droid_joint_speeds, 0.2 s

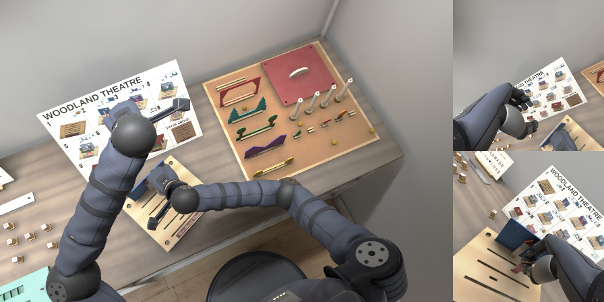R joints 46 4 -56 96 9 -88 47, 562 64 81, 12 1 -99, 97 21 11, 0, tips 15 39 123, 24 52 125, 7 53 125, -10 43 56, -22 41 51. L joints 98 13 -62 79 58 -103 55, 610 25 385, 0 0 -100, -100 0 0, 30, tips 15 -24 124, 21 -69 126, 4 -69 125, -12 -70 122, -27 -72 109. Torso joints 724. Base. Camera 249 28 1083, 28 -19 -94, -56 -83 0

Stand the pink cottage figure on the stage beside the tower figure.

[0.00, 0.00, 0.00, -0.02, 0.00, 0.03, 0.00, 1.00, 0.000, 0.000, 0.000, 0.000, 0.000, 0.000, 0.000, 0.000, 0.000, 0.000, 0.000, 0.000, 0.000, 0.000, 0.000, 0.00, 0.00, 0.00, 0.00, 0.00, 0.00, 0.00, 0.70, 0.000, 0.000, 0.000, 0.000, 0.000, 0.000, 0.000, 0.000, 0.000, 0.000, 0.000, 0.000, 0.000, 0.000, 0.000, 0.000, 0.000, 0.000, 0.00]
